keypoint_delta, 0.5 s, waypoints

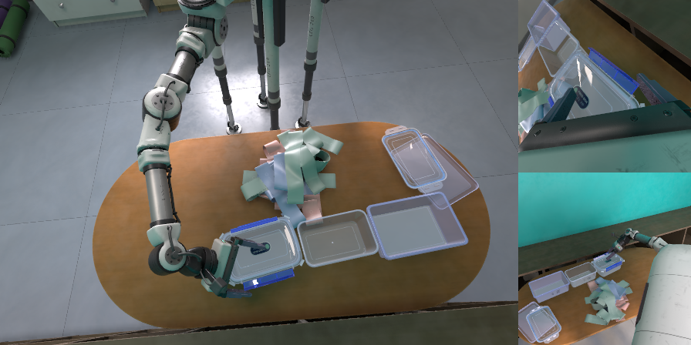R -67 738 84, 75 65 -4, -31 30 -90, 110. Camera 821, -6 90 44, 100 7 0

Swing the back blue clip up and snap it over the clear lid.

R504521498482521469518483534
